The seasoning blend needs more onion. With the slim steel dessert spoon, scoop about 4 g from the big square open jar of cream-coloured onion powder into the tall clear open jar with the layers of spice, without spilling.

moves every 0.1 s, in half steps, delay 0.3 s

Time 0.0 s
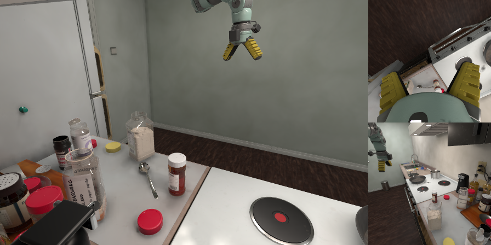C523 R550517438513599499568490427087e514464467

hold
R499498493500504500500
R496496485500510500460
R487490467500522500460
R479484447500534500460e497498470
R469480428501546503464e487484454
R458478419501556503500e487484446
R448474412500560500500e487488449
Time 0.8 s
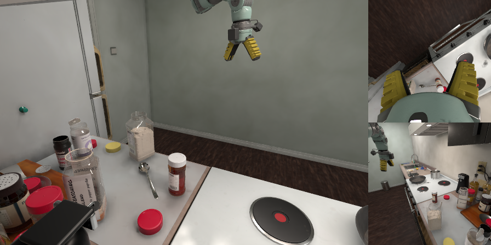C523 R548515431513599497557490418074e514464463

R442474415501562498500e485484454
R435474416498560499500e482480455
R429476422498560499500e481482462
R425476431498558499500e481482466
R420476436498556499500
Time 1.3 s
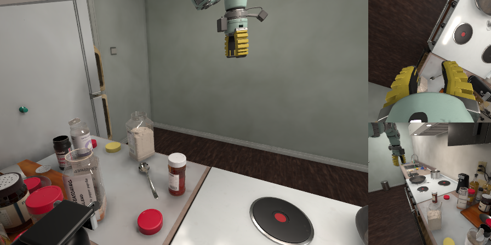C523 R534508410511599492509491401047e510460450

R413478441499554497500
R408476443497554496500
R402476449497554496500
R402476455496552498500
R400480463497550496500
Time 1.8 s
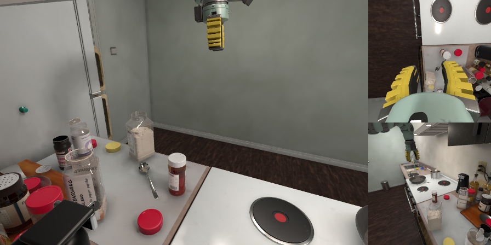C523 R513502394509599487460491409047e505455441

R395478468496550496500
R393478473496548496500
R396478480497546496500
R405482484497542496500
R414484488497538496500
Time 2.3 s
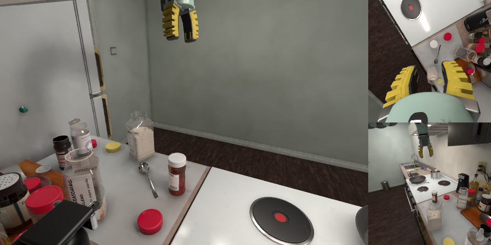C523 R488497384507598481424492435047e500447432

R431488495498528499500
R452490498497518501500
R470496501499510502500
hold
hold
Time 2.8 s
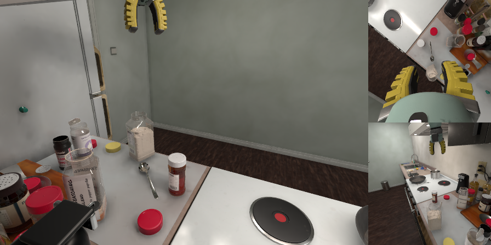C523 R469493382505597477409495460047e496437422

hold
R501500498500500500500
R501502498
R500508500e499512502
R499518502e498522504
R499526502e499528502
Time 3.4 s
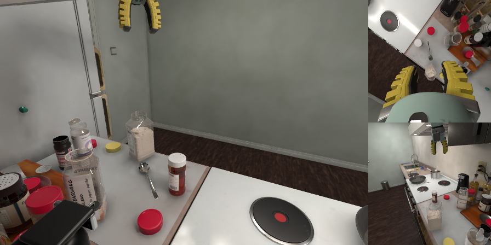C523 R467493382504597477408495462047e495436421

R501528498e500530500
R500536500e500536500
R500542500e500540500
R500550500e500544500
R500548500e501544498
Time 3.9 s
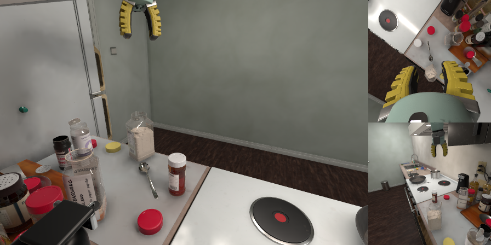C523 R467499382504597477408495462047e495443422

R500548500e500546500
R498544499e500544500
R500546500e500546500
R497544501e500546500
R499548502e500548500
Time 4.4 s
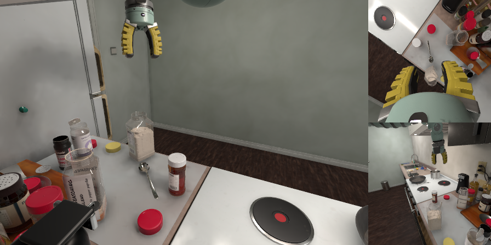C523 R467511382504597477408495462047e495454422

R500546500e500548500
R500546500e500548500
R501546498e500548500
R501548498e500546500
R500542500e500542500
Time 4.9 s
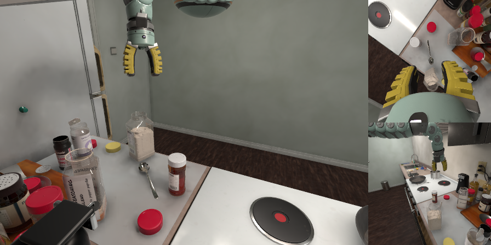C523 R467523382504597477408495462047e495466422

R499542502e500542500
R500542500e500544500
R500544500e500544500
R500544500e500544500
R500546500e500544500
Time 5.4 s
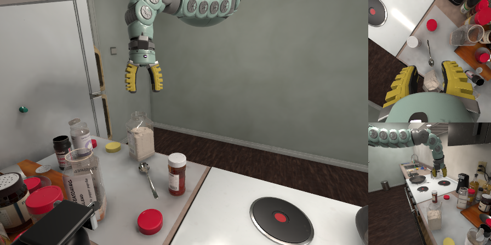C523 R467534382504597477408495462047e495478422

R500544500e500544500
R500542500e500544500
R500542500e500544500
R500544500e500544500
R500544500e500544500
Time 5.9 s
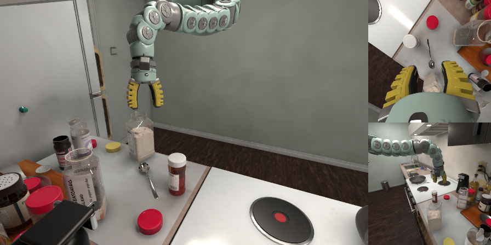C523 R467545382504597477408495462047e495489422

R500544500e500542500
R501542498e500540500
R497536501e500538500
R499540502e500542500
R500544500e500544500
